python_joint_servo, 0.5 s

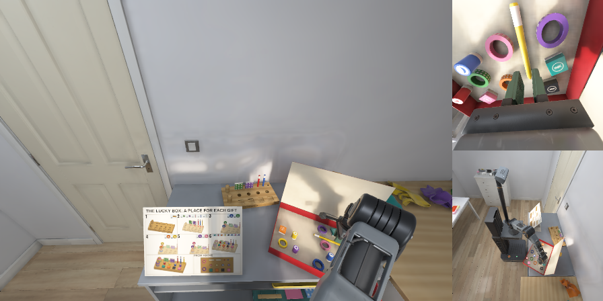R joints 46 55 83 0 42 -111, 428 -381 55, 0 0 -100, 90 -43 0, 18. Torso joints 578. Base. Camera 30 167 808, 85 1 -53, 1 -100 0
arm.servo_j([0.803, 0.969, 1.443, 0.002, 0.730, -1.931])
arm.gripper.move(0.018)
torso.move(0.578)
base.move(0.000, 0.000, 0.000)

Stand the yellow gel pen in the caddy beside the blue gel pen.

arm.servo_j([0.641, 0.852, 1.550, -0.453, 0.764, -1.430])
